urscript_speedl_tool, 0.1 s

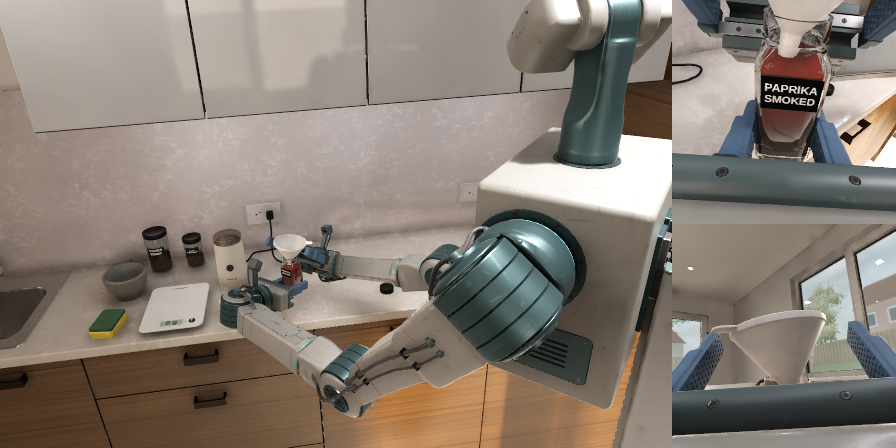R -145 575 1088, -44 -64 -63, -82 0 57, 110. L -140 683 1094, 56 21 80, 82 -1 -57, 41. Camera 1730, -2 43 90, 100 5 0

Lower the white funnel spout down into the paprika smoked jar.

speedl(in_tool([0.006, 0.000, -0.008, 0.24, 0.09, -0.28]), a=5) # right
rq_move(32) # right
speedl(in_tool([0.000, 0.000, 0.000, 0.00, 0.00, 0.00]), a=5) # left
rq_move(181) # left
